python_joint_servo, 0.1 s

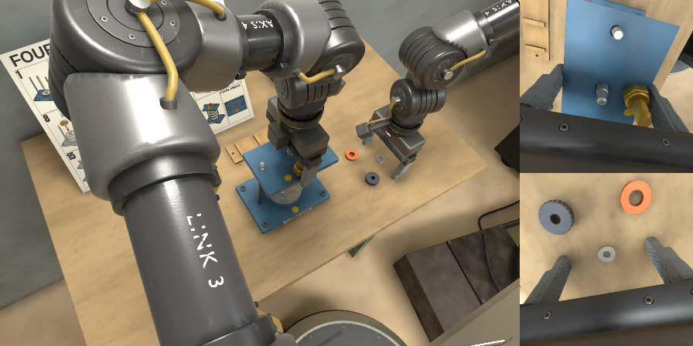R joints 88 32 -123 109 -58 -12 75, 445 -244 12, 0 0 -100, 100 0 0, 95. L joints 103 -2 -112 96 -66 11 97, 476 0 156, 0 0 -100, -100 0 0, 94. Torso joints 787. Camera 200 243 739, 41 -27 -87, -50 -87 3
right.servo_j([1.540, 0.552, -2.154, 1.907, -1.006, -0.212, 1.303])
right.gripper.move(0.095)
left.servo_j([1.801, -0.033, -1.957, 1.669, -1.157, 0.192, 1.696])
left.gripper.move(0.094)
torso.move(0.787)

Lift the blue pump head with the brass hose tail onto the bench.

right.servo_j([1.538, 0.551, -2.154, 1.905, -1.004, -0.213, 1.301])
left.servo_j([1.804, -0.033, -1.955, 1.669, -1.159, 0.196, 1.696])
left.gripper.move(0.070)
